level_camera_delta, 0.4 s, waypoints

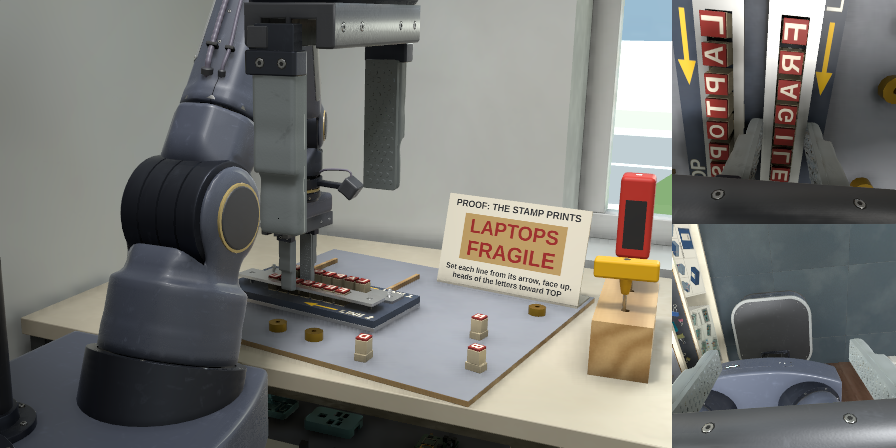R 2 89 449, 0 100 0, -43 0 -90, 110. L -53 377 1208, 0 100 0, -56 0 -83, 35. Base. Camera 427, 0 24 97, 100 -1 0

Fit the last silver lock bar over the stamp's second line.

R500500500500500500500 L500510500500500500491 B500500500
